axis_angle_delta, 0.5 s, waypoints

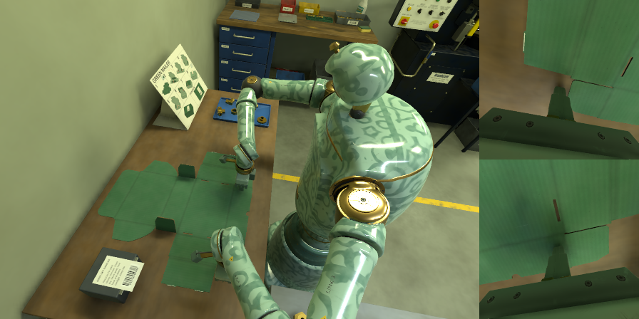R 374 -9 817, 0 0 -100, 1 -100 0, 0. L 372 316 814, -1 -1 -100, 0 -100 1, 0. Base. Camera 345 560 1609, 6 -67 -74, -98 -16 7

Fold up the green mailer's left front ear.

right position: 0.1 -0.1 -0.6; rotation: 0.75 -0.44 -0.50 0.1
left position: -0.1 -0.7 -0.3
